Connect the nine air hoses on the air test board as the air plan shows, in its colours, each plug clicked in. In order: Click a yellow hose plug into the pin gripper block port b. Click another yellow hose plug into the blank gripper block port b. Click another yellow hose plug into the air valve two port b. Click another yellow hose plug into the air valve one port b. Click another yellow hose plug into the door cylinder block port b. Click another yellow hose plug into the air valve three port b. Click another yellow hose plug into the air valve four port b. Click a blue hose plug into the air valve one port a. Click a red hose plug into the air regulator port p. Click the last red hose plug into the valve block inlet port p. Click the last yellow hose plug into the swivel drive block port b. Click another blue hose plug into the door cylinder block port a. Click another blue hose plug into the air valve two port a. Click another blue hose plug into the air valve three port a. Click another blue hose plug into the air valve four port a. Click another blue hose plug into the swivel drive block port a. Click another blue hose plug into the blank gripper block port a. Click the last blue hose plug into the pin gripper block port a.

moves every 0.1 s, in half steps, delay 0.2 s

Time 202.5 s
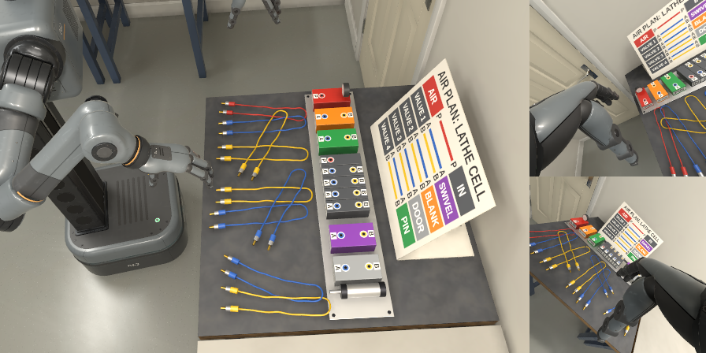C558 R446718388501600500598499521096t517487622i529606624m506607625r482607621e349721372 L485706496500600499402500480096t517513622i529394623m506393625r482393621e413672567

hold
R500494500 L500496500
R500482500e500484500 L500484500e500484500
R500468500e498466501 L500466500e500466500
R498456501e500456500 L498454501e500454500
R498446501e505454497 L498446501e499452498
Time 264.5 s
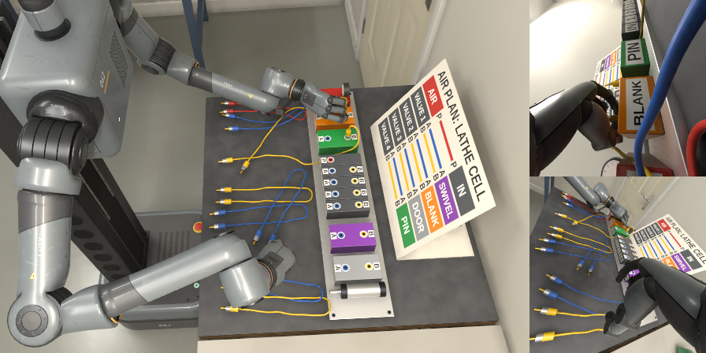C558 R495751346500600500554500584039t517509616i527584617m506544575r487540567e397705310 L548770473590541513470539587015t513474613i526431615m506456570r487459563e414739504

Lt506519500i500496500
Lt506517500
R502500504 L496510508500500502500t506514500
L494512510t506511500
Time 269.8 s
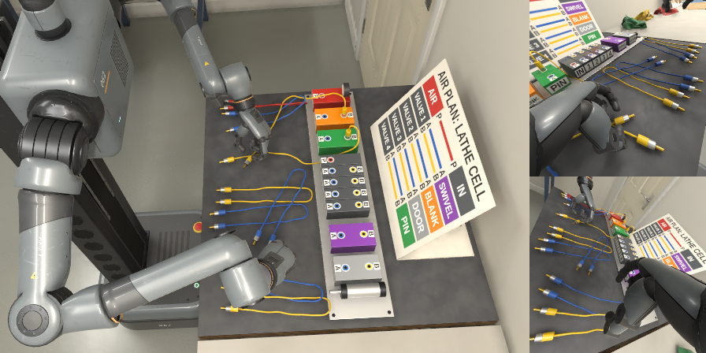C558 R495751346500600500554500584039t517509616i527584617m506544575r487540567e397705310 L478781444469588464414490550013t517475608i526433609m506457575r487459567e421708544

L504508498
L502510496
L502508498500498500500
L502510500
L500510500
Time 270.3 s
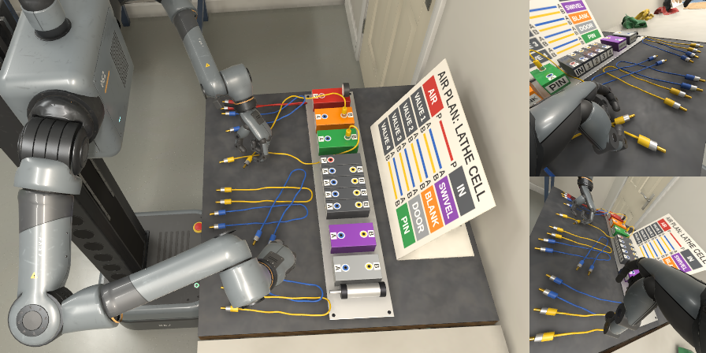C558 R495751346500600500554500584039t517509616i527584617m506544575r487540567e397705310 L478782444469588464414490550013t517475608i526433609m506457575r487459567e422709543

L500512500
L500512500
L500510500502500500500
L500510500502498500500
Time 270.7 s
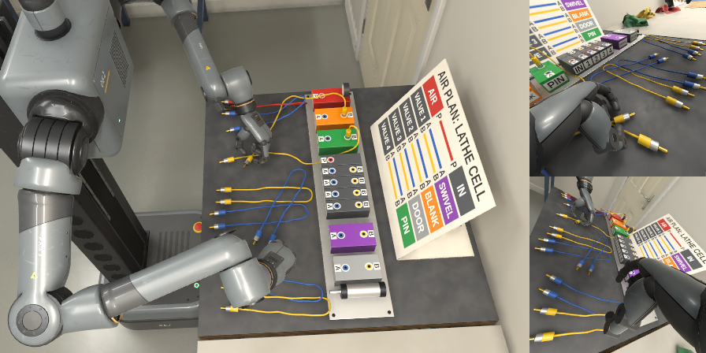C558 R495751346500600500554500584039t517509616i527584617m506544575r487540567e397705310 L478785444470588464414490549013t517475608i526433609m506457575r487459567e421710542

L498512500
L500498500500500500500
L500498502
hold
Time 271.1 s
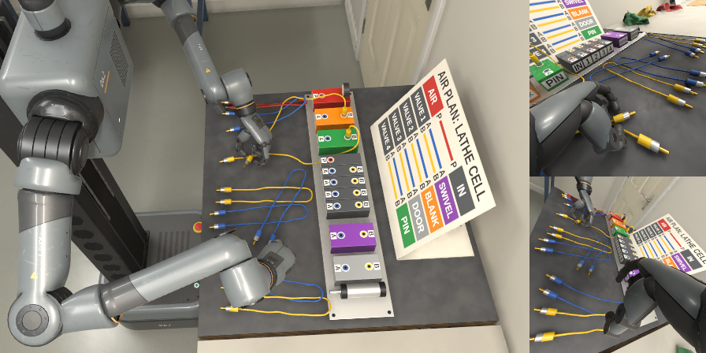C558 R495751346500600500554500584039t517509616i527584617m506544575r487540567e397705310 L478786444470589465413490549013t517475607i526433609m506457575r487459567e421711541

hold
hold
hold
Lt501500500
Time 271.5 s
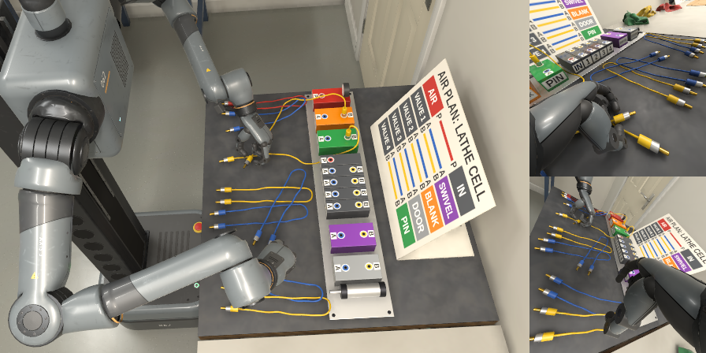C558 R495751346500600500554500584039t517509616i527584617m506544575r487540567e397705310 L478786444470589465413490549014t517475608i526433609m506457575r487459567e421711541

L500500500t500495500i499505500
L498498500
Li500505500
L500498500i500505500
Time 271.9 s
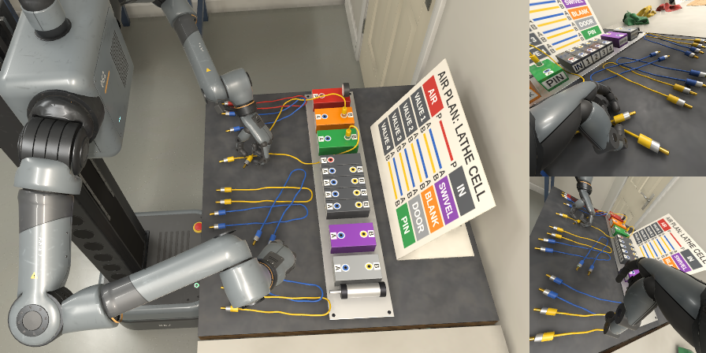C558 R495751346500600500554500584039t517509616i527584617m506544575r487540567e397705310 L478786444470588465413490549011t517473608i526435609m506457575r487459567e421711542

Li499505500
Lt500498500i499505500
Lt500497500i500501500
Lt500496500i500499500
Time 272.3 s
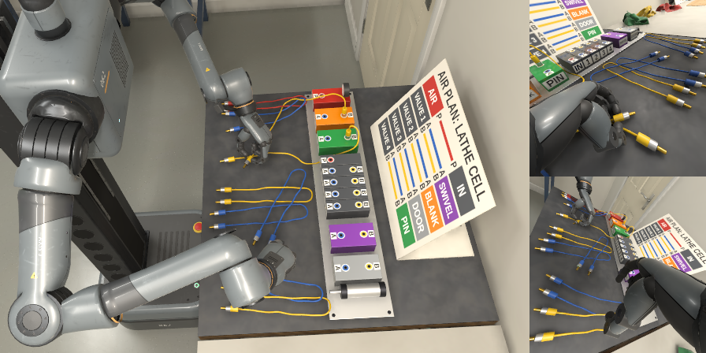C558 R495751346500600500554500584039t517509616i527584617m506544575r487540567e397705310 L478785444470588465413490549004t517470608i525441609m506457575r487459567e421711542

Lt500496500
Lt500495500
hold
Lt500500499
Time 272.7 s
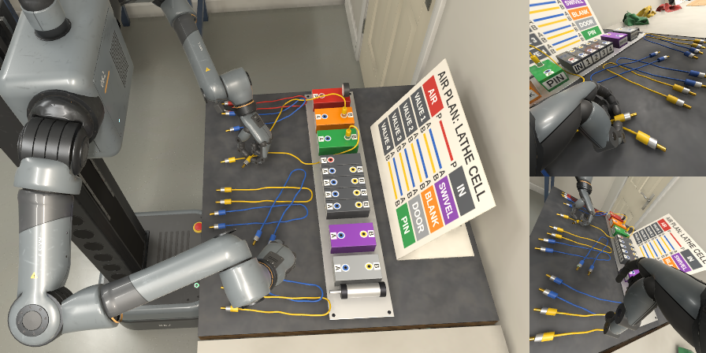C558 R495751346500600500554500584039t517509616i527584617m506544575r487540567e397705310 L478785444470589465413490549002t517467608i525441609m506457575r487459567e421711542

Lt501492495i499509495m500500498r500500498
Lt503484491i499517490m500500497r500500497
Lt504478487i498521485
Lt504480488i498520486m500500497r500500497
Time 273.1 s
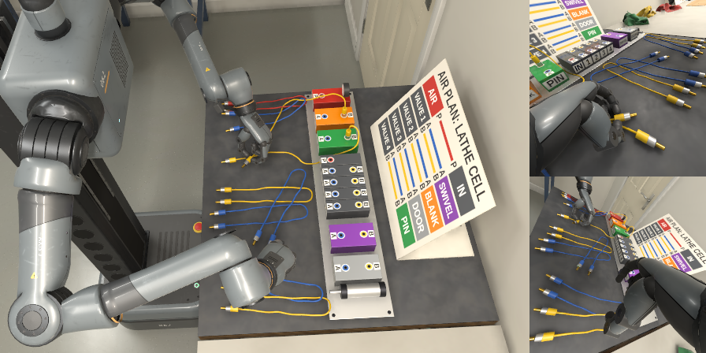C558 R495751346500600500554500584039t517509616i527584617m506544575r487540567e397705310 L478785444470589465413490549000t517465607i525441609m506457574r487459566e421711542

Lt504483491i499517489m500500497r500500497
Lt503488494i499513493m500500497
Lt502489495i499511494m500500497r500500497
Lm500500497
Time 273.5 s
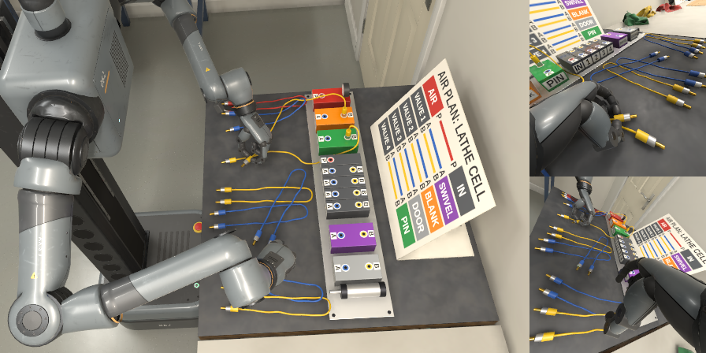C558 R495751346500600500554500584039t517509616i527584617m506544575r487540567e397705310 L478785444470589465413490549000t517465607i525441609m506457570r487459562e421711542

L502488500m500500497r500500497
L504468498502500498500
L510452496506502490500m500500497r500499498
L516446491509506480500
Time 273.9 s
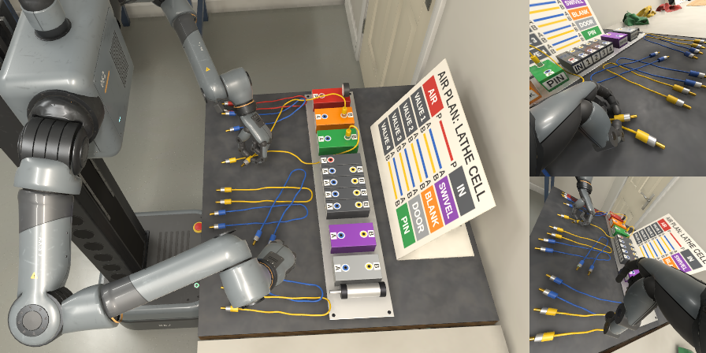C558 R495751346500600500554500584039t517509616i527584617m506544575r487540567e397705310 L479783444470589465413490549000t516465608i525442610m506456567r487459559e421709542

L524442487513510474500
L534442485515510469500m500499499r500499499
L541446483515510469500
L543452479515510469500
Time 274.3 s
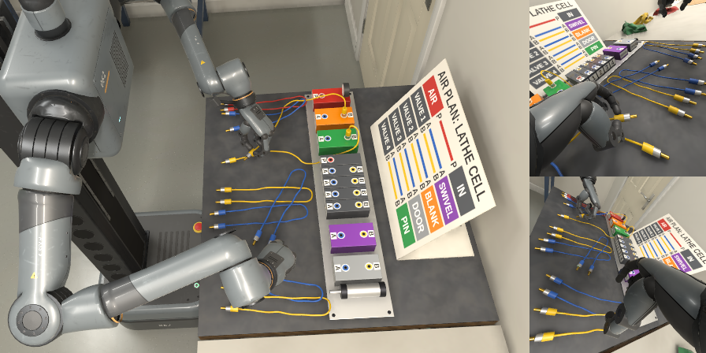C558 R495751346500600500554500584039t517509616i527584617m506544575r487540567e397705310 L483772442483595473415500553000t516465608i525442610m506456564r487458558e423709542

L545458476515510469500
L547462476515510467500
L549464476515510467500
L549468476515510469500
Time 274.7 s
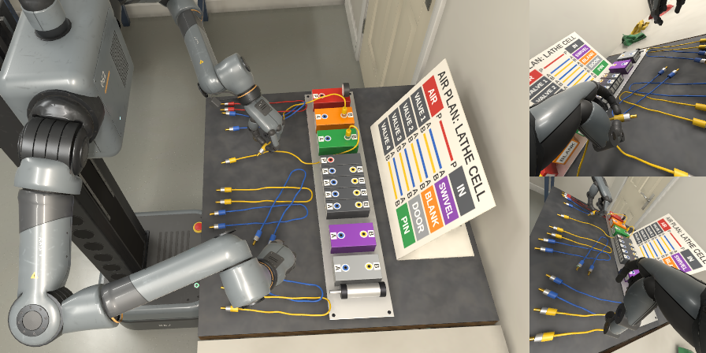C558 R495751346500600500554500584039t517509616i527584617m506544575r487540567e397705310 L494762438504599485421513560000t516465608i525442610m506456564r486458557e429711538

L549472476513510470500e533504475
L549474476513510468500e531504475
L547476476515510467500
L547478474515510469500
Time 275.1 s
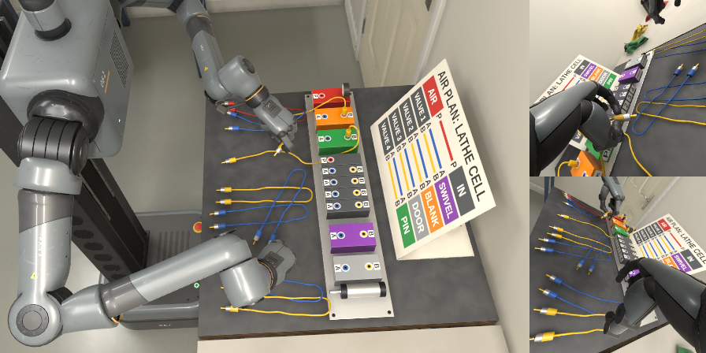C558 R495751346500600500554500584039t517509616i527584617m506544575r487540567e397705310 L506755433527596494430523567000t516465608i525442610m506456564r486458557e436712532

L547480474515510469500
L547482476515510467500
L547484476515510467500t503488494i499512493
L547484476515510467500t503489495
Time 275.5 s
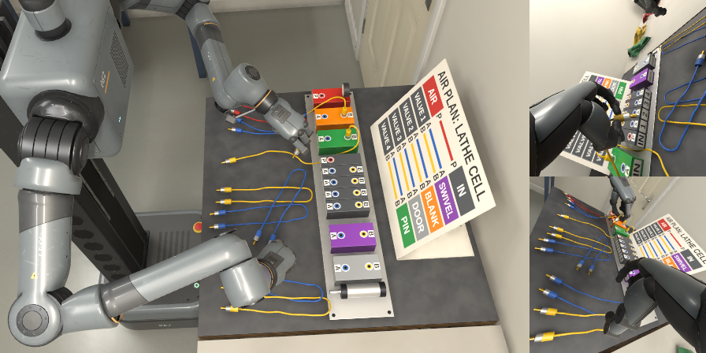C558 R495751346500600500554500584039t517509616i527584617m506544575r487540567e397705310 L517750428548588502442530576000t516465608i525442610m506456564r486458557e442713526

L547486478515510469500
L547486478513510470500e519502473
L547490478513510468500e517504473
L547494480515510467500e513508470
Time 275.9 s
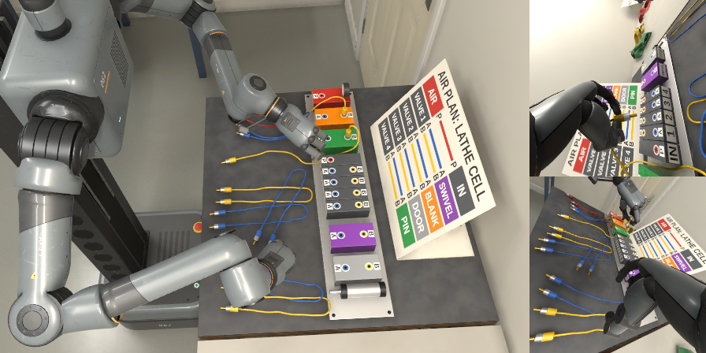C558 R495751346500600500554500584039t517509616i527584617m506544575r487540567e397705310 L528746423568573507455533583000t517465608i525442610m506456564r486458557e446714520

L547498484515510469500t503487493i499513492
L548502486515510469500t502489494i499511493
L550518488511508474500
L554534492507506482500
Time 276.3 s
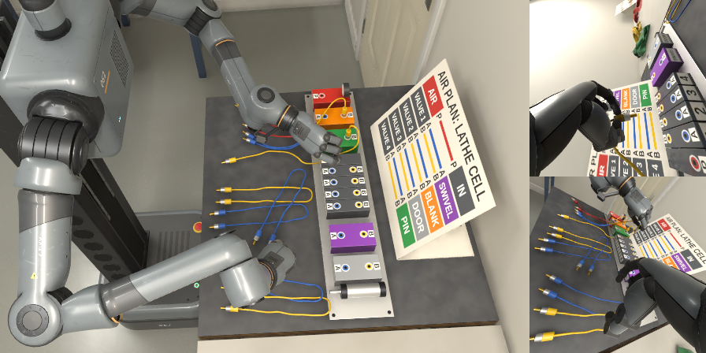C558 R495751346500600500554500584039t517509616i527584617m506544575r487540567e397705310 L539744419584554509469533589000t517465608i525442610m506456564r486458557e449717513

L544546497506504490500t503486493i499514491
L526552499t504484492i499516490e495518468
L512544500t504483491i499517489
L504530500t503487494i499513492m500499499r500499499
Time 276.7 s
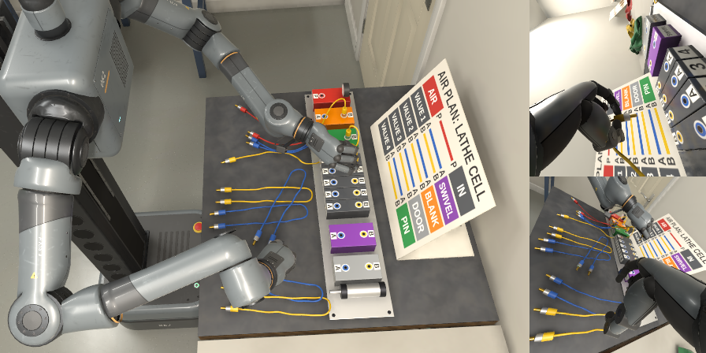C558 R495751346500600500554500584039t517509616i527584617m506544575r487540567e397705310 L550752417590543509476531592000t516465608i525442610m506456564r486458557e448722504

L500516502t502489494i499511493
hold
hold
L500506500
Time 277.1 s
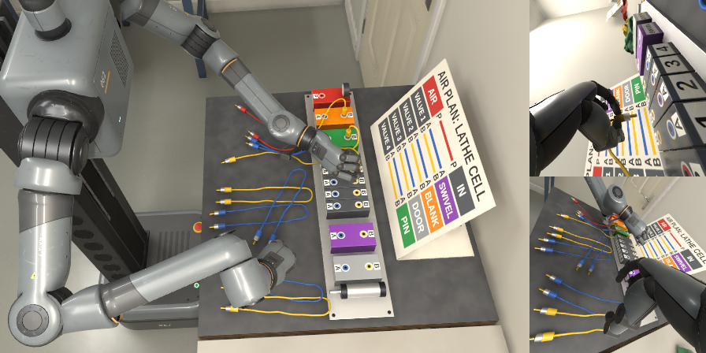C558 R495751346500600500554500584039t517509616i527584617m506544575r487540567e397705310 L551757417590543508477531592000t516465608i525442610m506455563r486457556e447723502

L498514500502502500500
L498520502
L498520502502500498500
L498520500
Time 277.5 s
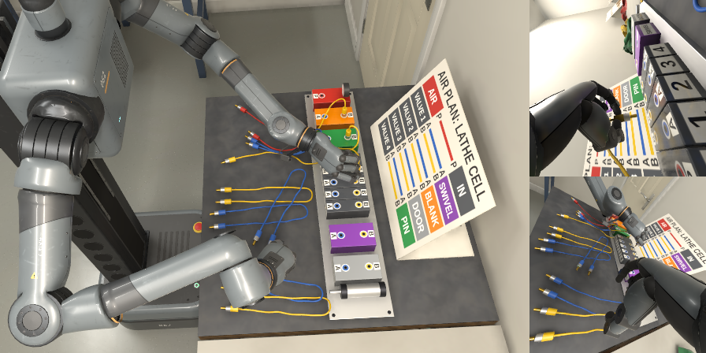C558 R495751346500600500554500584039t517509616i527584617m506544575r487540567e397705310 L550760417590543508477530593000t516465608i525442610m506455563r486457556e447723502

L500518500502500500500
L500518500
L500516500
L500512500
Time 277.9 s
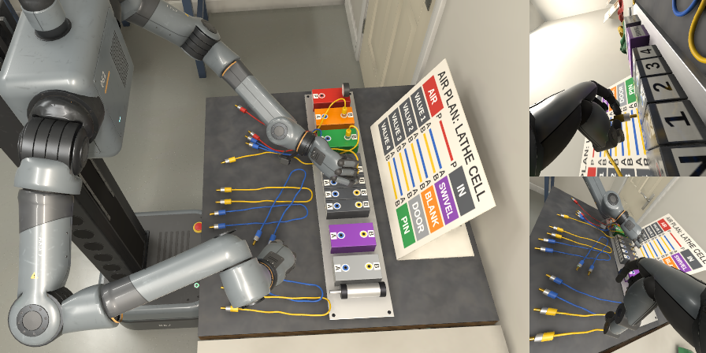C558 R495751346500600500554500584039t517509616i527584617m506544575r487540567e397705310 L550764418590542509477529593000t516465608i525442610m506455563r486457556e448723501

L498510500t503488494i499512492m500500501
Lt504486493i499515491
Lt505484492i499517489
Lt505482490i498518487
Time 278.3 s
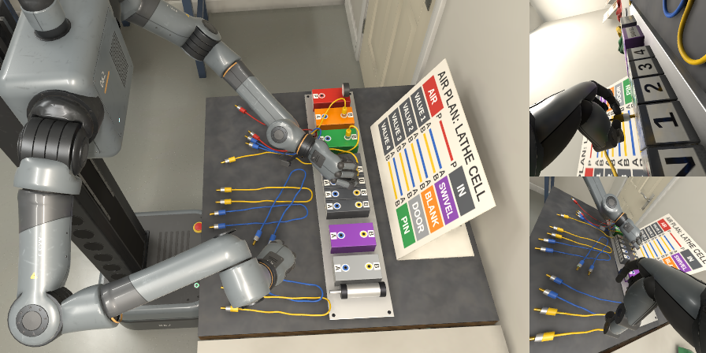C558 R495751346500600500554500584039t517509616i527584617m506544575r487540567e397705310 L550765417590542509478529593000t515465607i525442610m506455563r486457556e448723500

L500506502t506480488i499520485
Lt506478487i498522483
hold
L500506502500500500500
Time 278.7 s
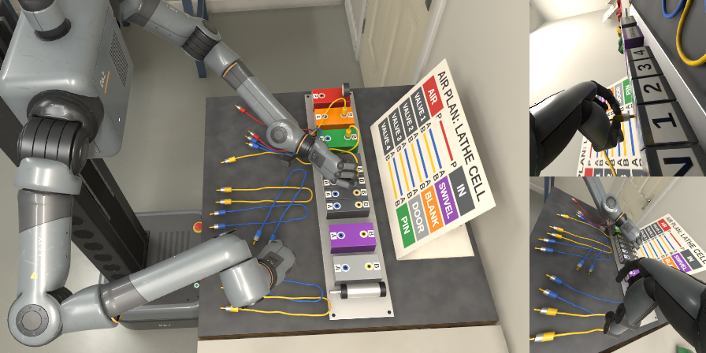C558 R495751346500600500554500584039t517509616i527584617m506544575r487540567e397705310 L550766417590542509478529593000t515464607i525442610m506455564r486457556e448723500

L500512504496500500500
L500520506494500500500
L500528508492500500500
L500534510492500500500
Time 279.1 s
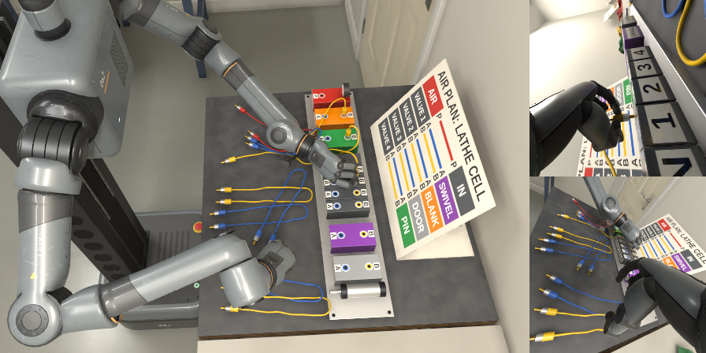C558 R495751346500600500554500584039t517509616i527584617m506544575r487540567e397705310 L550766418591542508478532592000t515464607i525442610m506455564r486457556e449722500

L498542514
L498548514
L499548516
L497546516
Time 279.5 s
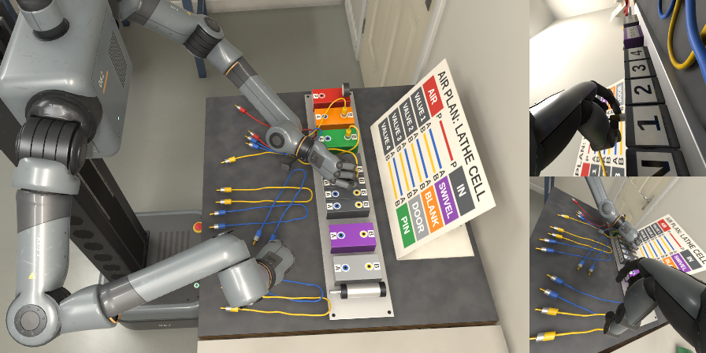C558 R494751345500600500555500584039t517509616i527584617m506544575r487540567e397705310 L550769418591540505478537590000t511461606i525441610m506455564r486457556e451720499

L497542518
R506500504
L498526512
L498508506
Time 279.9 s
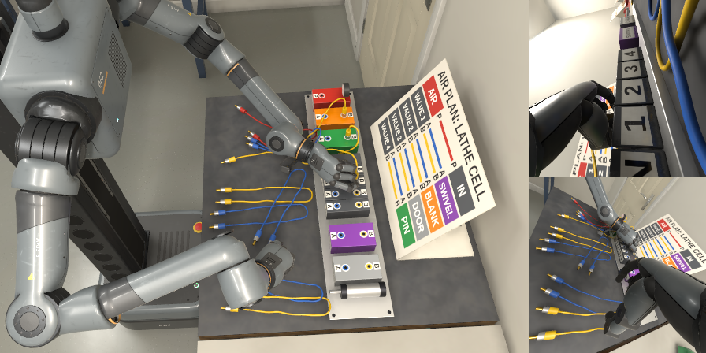C558 R494751345500600500555500584039t517509616i527584617m506544575r487540567e397705310 L550771418591540505479538590000t510458605i525439611m506455564r486457556e452720498

L500502502
L500498498
R500500500 L500498498
hold
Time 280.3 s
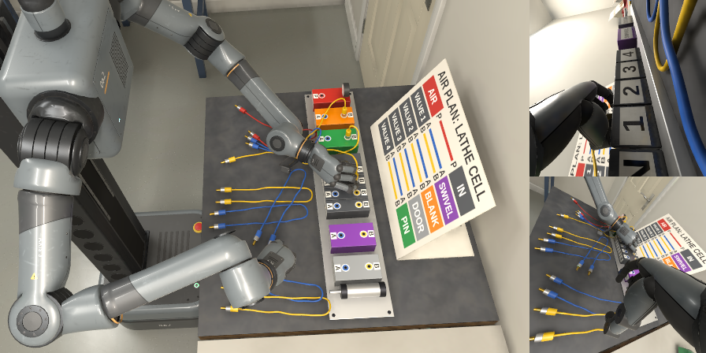C558 R495751346500600500554500584039t517509616i527584617m506544575r487540567e397705310 L550771418591542506478536591000t511459605i525440611m506455564r486457556e451721499

hold
R498500500 L498500500t509484490i498521485
Lt509482488i498523483
hold
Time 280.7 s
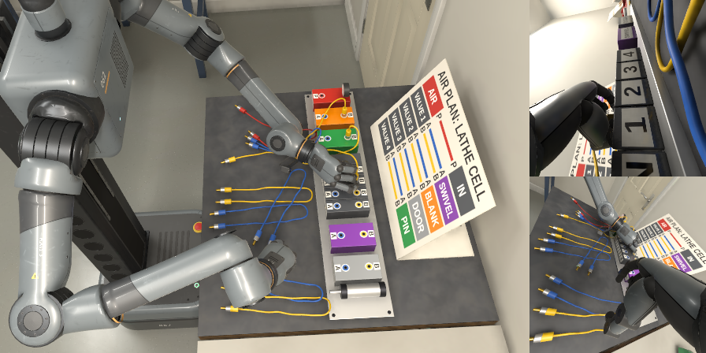C558 R495751346500600500554500584039t517509616i527584617m506544575r487540567e397705310 L550771417591542506477536591000t511460606i525440611m506455564r486457556e451721499

Lt507486492i498518488
Lt503495498i500507497
Lt500501500i500499500
L500502502t500502500i500498500
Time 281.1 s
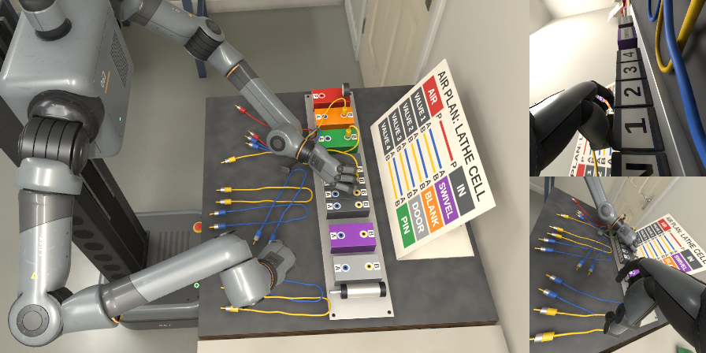C558 R495751346500600500554500584039t517509616i527584617m506544575r487540567e397705310 L550771417591542506478536591000t511460606i525441611m506455564r486457556e451721498

Lt500502500i500497500
Lt500503500i500498500
Lt501507500i500495499m500501502r500501502
Lt504513501i501490498m500501505r500502506
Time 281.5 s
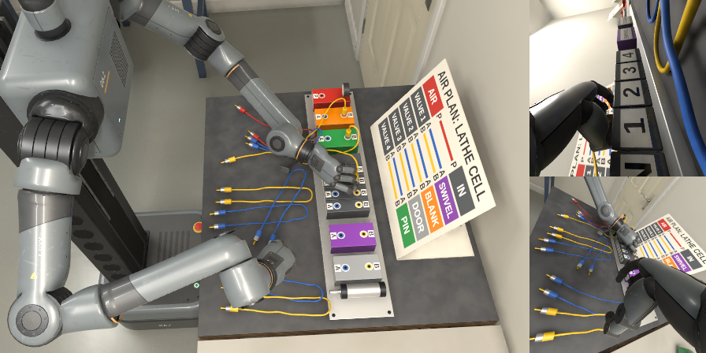C558 R495751346500600500554500584039t517509616i527584617m506544575r487540567e397705310 L550771417591542506478536591000t510463606i525438611m506455564r486457556e451721498

Lt505515502i501487499m500500506r500503506
Lt504519504i501485503m500500506r500502507
Lt503518508i501488507m500500505r500501505
Lt504520508i500492507m500501505r500500504
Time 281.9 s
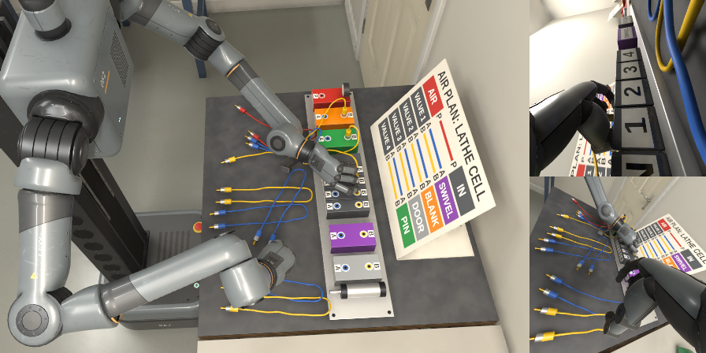C558 R495751346500600500554500584039t517509616i527584617m506544575r487540567e397705310 L551770417591541506478536591021t513477607i527424610m506455570r487460562e451721498

Lt507518506i500496504
R502500502 Lt508518504
Lt509516502
L498514508t510515502
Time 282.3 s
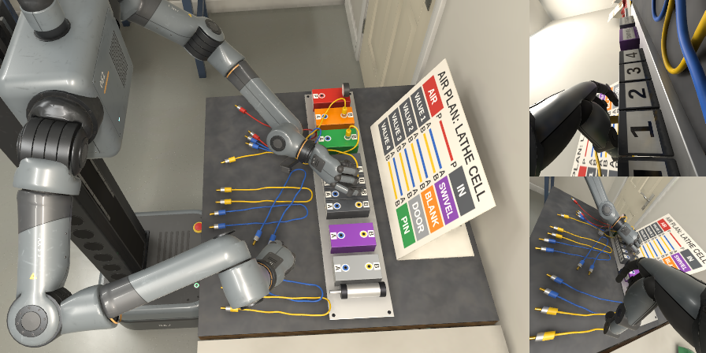C558 R495751345500600500555500584039t517509616i527584617m506544575r487540567e397705310 L551769416591541506478535591037t513489615i527416617m506456574r487460566e451721498

L496514510t510514501
L496510512t511514500
L496506510t511514499
L492492508498500506500
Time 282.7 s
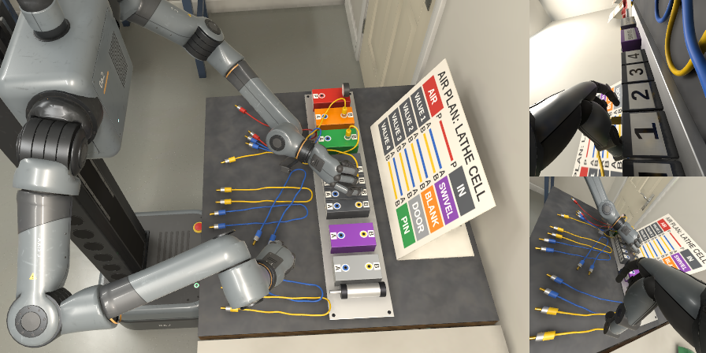C558 R495751345500600500555500584039t517509616i527584617m506544575r487540567e397705310 L550768416591541506478535591038t515491617i527416617m506456575r487460566e451721499

L488478504498500512500t509512499
L482468501499502516500t507507499
L480458499501504516500t503502499
L478454497501506516500t494491499
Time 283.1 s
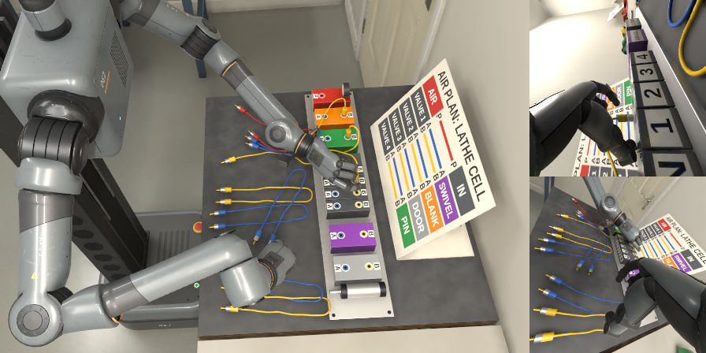C558 R495752346500600500554500584039t517509616i527584617m506544575r487540567e397705310 L548764417588548505476533591051t525503616i527416617m506456575r487460566e446724502

R498500498 L470454493501506522500t492489500
L460452493501506530500t493490500
L450460498503506534500
L444466498503506534500
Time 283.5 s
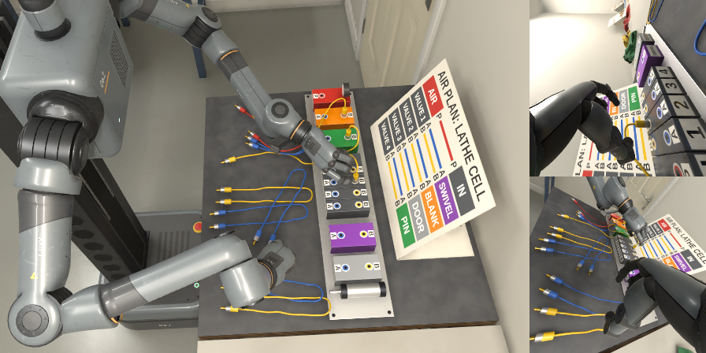C558 R495751346500600500554500584039t517509616i527584617m506544575r487540567e397705310 L541755416579562502476528593041t518493616i527416617m506456575r487460566e452714512

R500498502 L448470498503506530500
L456478497503504524500
L472486499501502516500
L488494500500502508500
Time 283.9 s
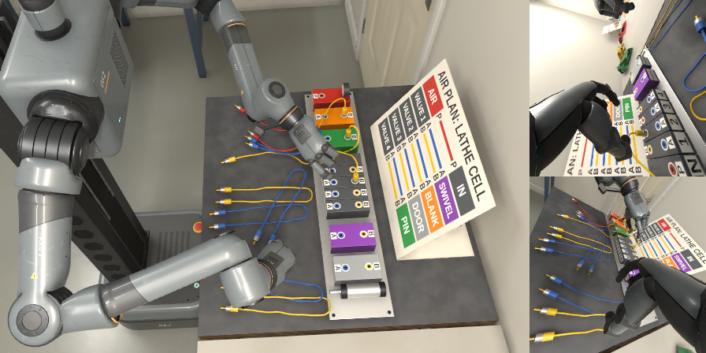C558 R495751346500600500554500584039t517509616i527584617m506544575r487540567e397705310 L529749416564577500475521595039t517491616i527416617m506456575r487460566e459698519

hold
hold
hold
L488504500500502508500e506484502
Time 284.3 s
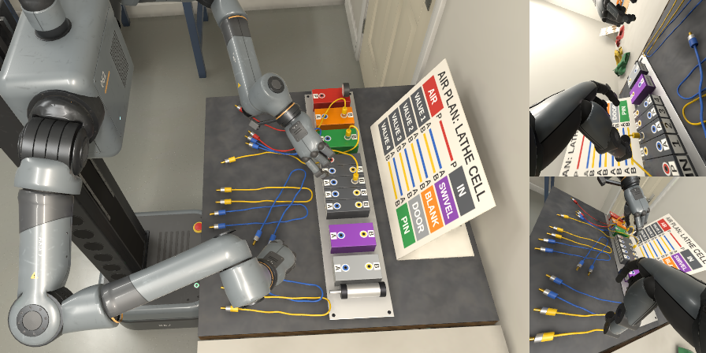C558 R495751346500600500554500584039t517509616i527584617m506544575r487540567e397705310 L528748416561579500475519595039t517491616i527416617m506456575r487460566e460696520

L476508501500504514500e510470506
L466512503503506522500e512462506
L454516506505508528500e514454506
L448518506505510532500e516444503
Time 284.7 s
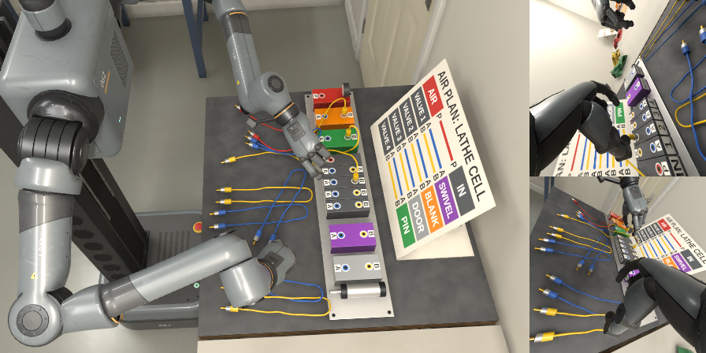C558 R495751346500600500554500584039t517509616i527584617m506544575r487540567e397705310 L523750416553585499476516596039t517491616i527416617m506456575r487460566e461691521

L444520506505510534500
L442520506505510536500
L442520506505510538500
L442520506505510538500
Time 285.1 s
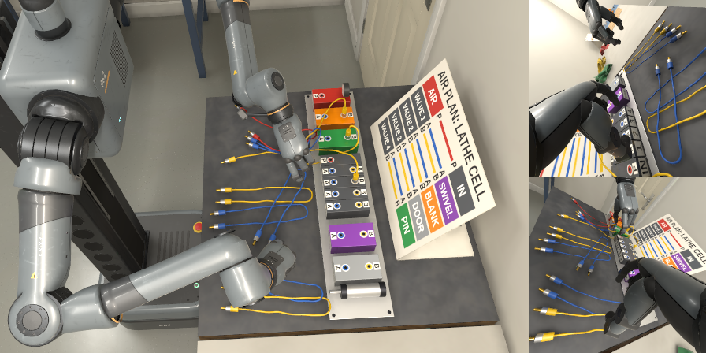C558 R495751346500600500554500584039t517509616i527584617m506544575r487540567e397705310 L510755417531595499480507598039t517491616i527416617m506456575r487460566e465679521

L440520504505512536500
L440520504505512536500
L442520506505510536500
L444520506505508536500e515468461
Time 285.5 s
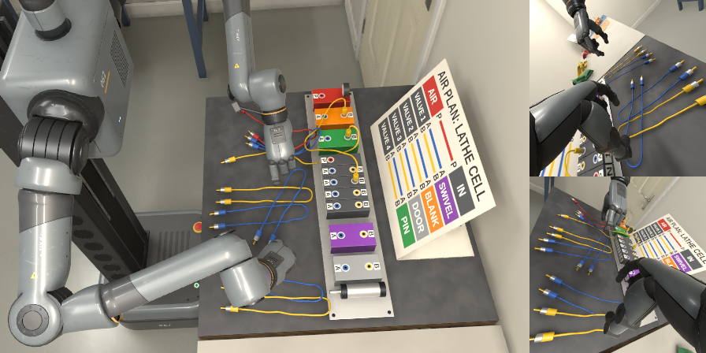C558 R495751346500600500554500584039t517509616i527584617m506544575r487540567e397705310 L496760419505600501488499599039t517491616i527416617m506456575r487460566e469665515

L444522506505510536500e506524490
L440526506505512536500
R500500502 L442528506505512536500
L444532506505510538500
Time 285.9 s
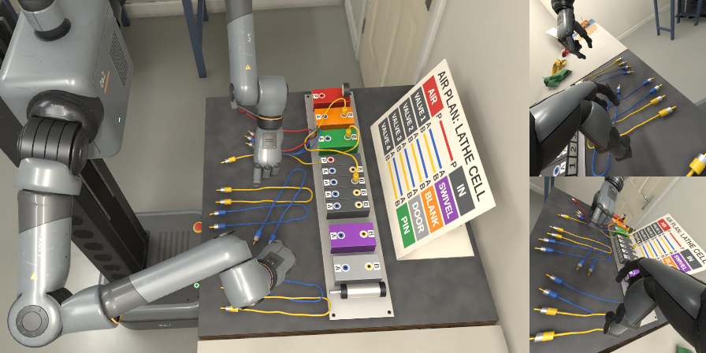C558 R495751346500600500554500584039t517509616i527584617m506544575r487540567e397704310 L483765420479598506496493600039t517491616i527416617m506456575r487460566e471665511

L448536504505510536500
L454540504503508524500
L460540503502504514500
L468536503
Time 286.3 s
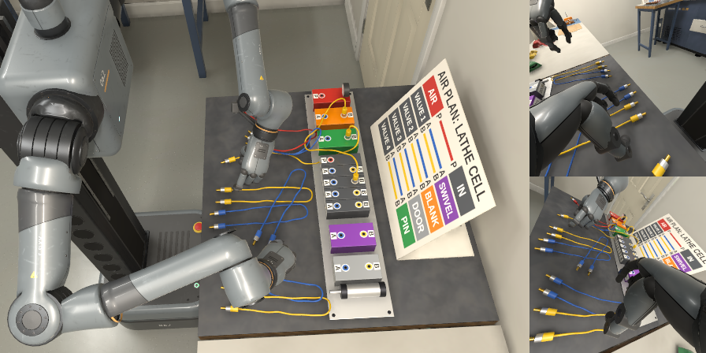C558 R495751346500600500554500584039t517509616i527584617m506544575r487540567e397705310 L471772421457590511506491599039t517491616i527416617m506456575r487460566e470679510

L478528503e502512492
L490516502e502502496
hold
hold
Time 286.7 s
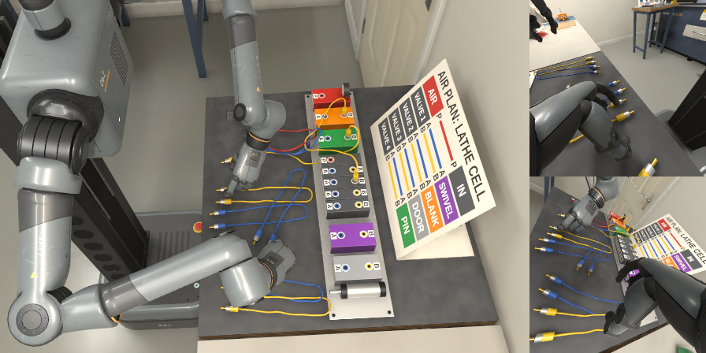C558 R495751346500600500554500584039t517509616i527584617m506544575r487540567e397705310 L466778422454588512506490599039t517491616i527416617m506456575r487460566e470682509

L500500500
L500500500
L500504502
L498508504500498500500
L498510504500496500500
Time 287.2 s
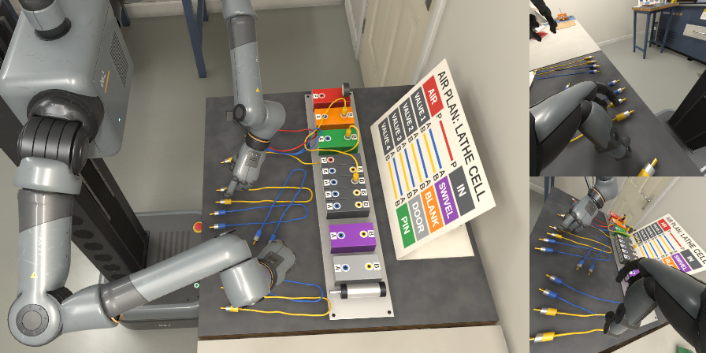C558 R495751346500600500554500584039t517509616i527584617m506544575r487540567e397705310 L466779422455588512506490599039t517491616i527416617m506456575r487460566e470682509

L498510504
L500510502500498500500
L500510500500498500500
L500510500500496500500
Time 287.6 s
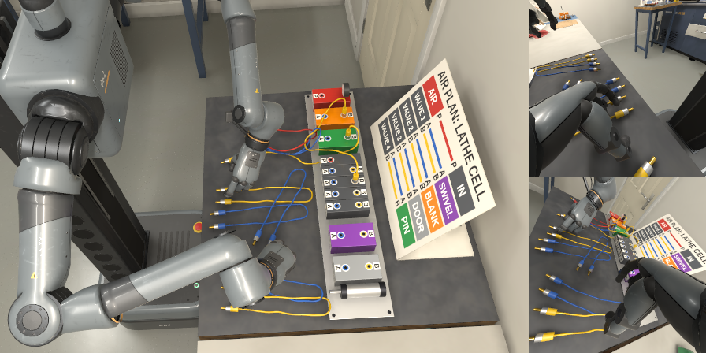C558 R495751346500600500554500584039t517509616i527584617m506544575r487540567e397705310 L466781423454588511504490599039t517491616i527416617m506456575r487460566e469683509

L500512500
L500512500500498500500
L500510500500498500500
L500510500500496500500
